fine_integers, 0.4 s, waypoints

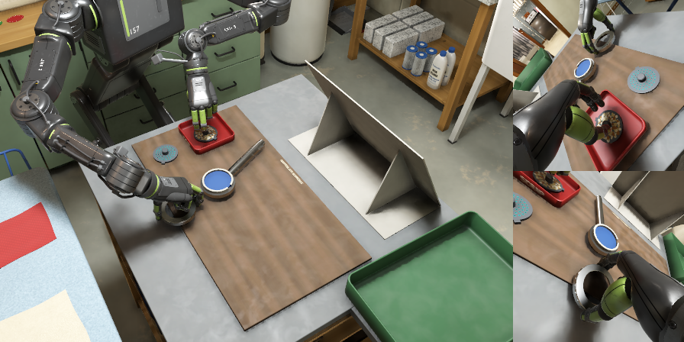R 563 -304 31, -1 -1 -100, 28 96 -1, 85, tips 15 -3 124, 23 97 125, 6 97 125, -10 43 56, -22 42 51. L 393 -75 70, 1 0 -100, -83 56 0, 33, tips 15 -22 125, 24 -71 126, 6 -70 125, -10 -41 60, -22 -39 55. Base. Camera 1243 -719 1001, -47 49 -73, 72 69 0
56281,-30405,3122,-4505,-31013,163,8509,1523,-297,12434,2349,9677,12530,639,9746,12533,-990,4343,5572,-2169,4150,5109,39311,-7493,7023,-14653,27703,18,3324,1511,-2225,12453,2389,-7083,12566,575,-7016,12512,-992,-4095,6006,-2156,-3939,5459,0,0,0

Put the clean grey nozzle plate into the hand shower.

56306,-30517,3063,-4508,-31009,149,7057,1533,1808,12536,2286,8560,12651,645,8653,12531,-1027,4301,5582,-2129,4149,5113,37351,-16291,8523,-10305,29595,83,3200,1543,-2332,12465,2390,-7013,12570,574,-7039,12509,-992,-4095,6406,-2106,-4006,5779,-17,7,1
